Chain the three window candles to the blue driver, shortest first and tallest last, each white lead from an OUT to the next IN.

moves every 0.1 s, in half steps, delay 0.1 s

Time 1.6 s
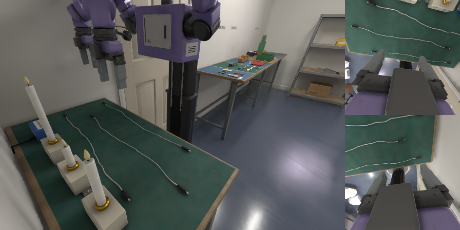C530 R400548448500600500424500564094e405439512 L451546376500600500424500565094e511443409

hold
R500504500 L500504500
R500512500e500512500 L500512500e500512500
R500526500e500528500 L500526500e500528500
R500542500e501544503 L500542500e502544501
R500556500e501554498 L500556500e500554500
R500566500e499558493 L500566500e496560498
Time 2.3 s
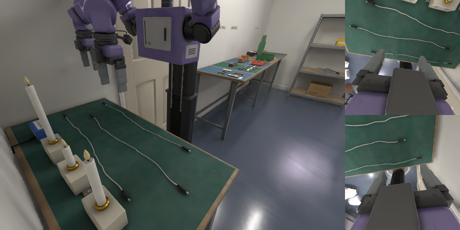C530 R400552448500600500424500564094e405443511 L451550376500600500424500565094e511447409

R500566500e498558492 L500568500e495558497
R500558500e499554497 L500558500e498554499
R500552500e500552500 L500552500e500552500
R500550500e501552503 L500548500e502552501
R502552501e499554502 L502550501e502552501
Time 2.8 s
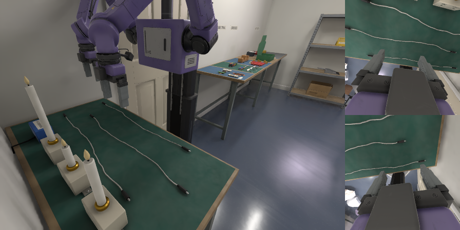C530 R400565448500600500424500564094e405455510 L451563376500600500424500565094e511459409

R500554500e500554500 L500554500e500554500
R500554500e500554500 L500554500e500554500
R500554500e500554500 L500554500e500554500
R500552500e501552503 L500552500e500552500
R500550500e501552503 L500550500e500552500
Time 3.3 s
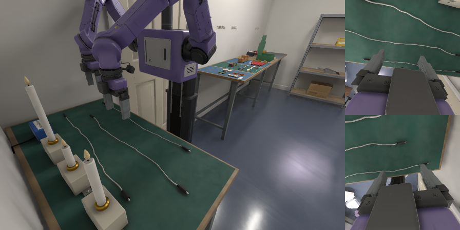C530 R400577448500600500424500564094e405466510 L451575376500600500424500565094e511471409

R500550500e501552503 L500550500e500552500
R500546500e502552505 L500546500e504550502
R500534500e502544508 L500536500e505544503
R500520500e502528508
hold
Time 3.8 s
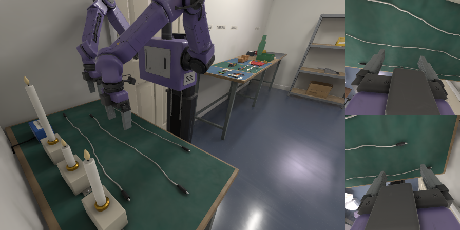C530 R400587448500600500424500564094e405477511 L451585376500600500424500565094e511481409

hold
hold
hold
B500500501
B500500505
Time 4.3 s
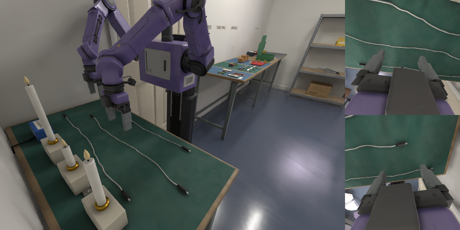C530 R400588448500600500424500564094e405479512 L451585376500600500424500565094e512483409

B500500512
B500500521
L503502499 B500500529
B500500537
B500500543
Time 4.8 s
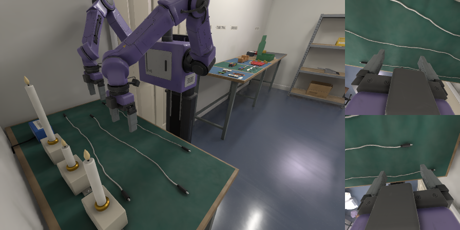C530 R402588443500600500420500560094e405479507 L457586374500600500420500560094e516483410

R503500499 B500500550
B500500556
B500500562
L503500499 B500500567
B500500572
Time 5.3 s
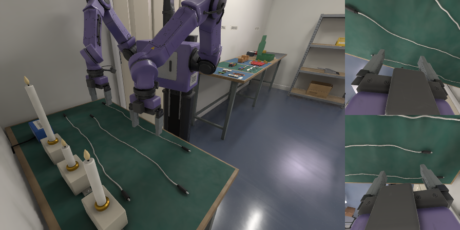C530 R415588426500600500411500545094e405479489 L481586368500600500411500545094e532483415

B500500576
R501498498 B500500580
L502500501 B500500583
B500500586
B500500588
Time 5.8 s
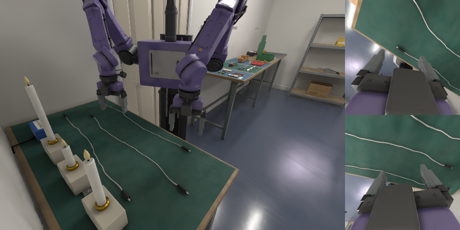C530 R438588405500600500402500519094e412479464 L518586368500600500402500519094e555483427

B500500589
B500500590
B500500589
B500500589
B500500587
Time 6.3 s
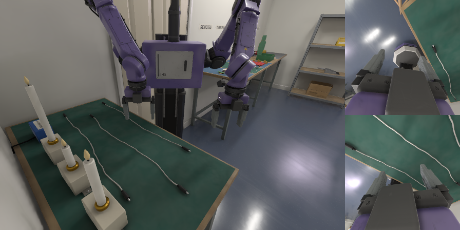C530 R471588391500600500401500487094e427479439 L558586381500600500401500487094e575483448

B500500585
B500500581
B500500578
B500500574
B500500569
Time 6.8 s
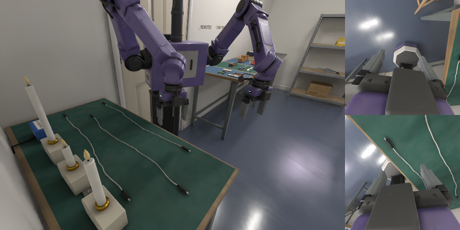C530 R504588388500600500409500459094e448479420 L590586404500600500409500459094e587483472

B500500563
R497500501 B500500558
L498498499 B500500552
B500500545
B500500537
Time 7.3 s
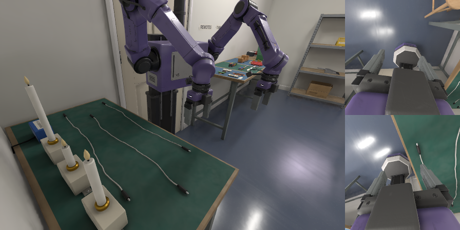C530 R529588392500600500420500440094e467479411 L609586426500600500420500440094e591483493

L498500499 B500500530
B500500523
R498500499 B500500516
L497500496 B500500508
B505500502
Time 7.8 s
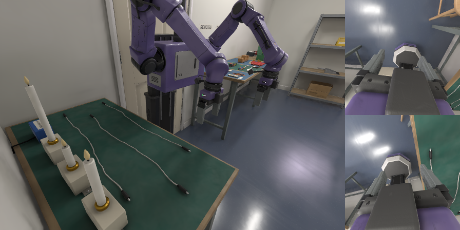C530 R539588395500600500427500432094e476479408 L616586438500600500427500432094e591483502

R498500499 B517500500
B532500499
B546500500
B556500500
B561500500
